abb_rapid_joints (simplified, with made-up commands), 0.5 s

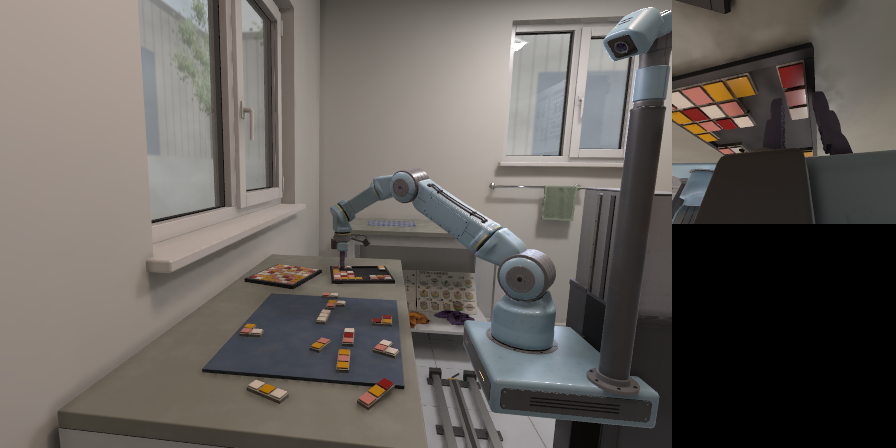R joints 32 53 -9 65 -13 74 -72, 581 -389 31, -1 0 -100, 18 -98 0, 28. Torso joints 464. Base. Camera 413 978 386, 14 -98 -15, -99 -14 1
MoveAbsJ [32.4,53.2,-8.8,64.9,-13.1,74.2,-72.4], v10, fine, tool0;
g_MoveTo 28.4;
Set_torso [464.1];
Set_base [0.0,0.0,0.0];

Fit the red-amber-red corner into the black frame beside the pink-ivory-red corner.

MoveAbsJ [26.0,44.6,-13.7,77.2,-8.5,70.4,-60.0], v150, fine, tool0;
g_MoveTo 32.4;
Set_base [0.0,-0.1,0.0];
